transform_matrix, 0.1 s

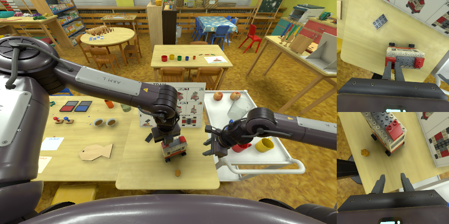R 349 -193 115, 9 33 -94, 96 -27 0, 43. L 366 4 163, 0 0 -100, 32 -95 0, 9. Base. Head -1 50. Camera 132 -3 668, 64 -1 -77, -1 -100 0
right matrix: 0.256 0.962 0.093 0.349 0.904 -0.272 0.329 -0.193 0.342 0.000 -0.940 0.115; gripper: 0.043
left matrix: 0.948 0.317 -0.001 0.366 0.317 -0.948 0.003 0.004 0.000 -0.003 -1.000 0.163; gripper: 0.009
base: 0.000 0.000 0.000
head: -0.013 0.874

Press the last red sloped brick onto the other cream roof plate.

left matrix: 0.944 0.329 0.001 0.366 0.329 -0.944 -0.001 0.004 0.001 0.001 -1.000 0.155; gripper: 0.000
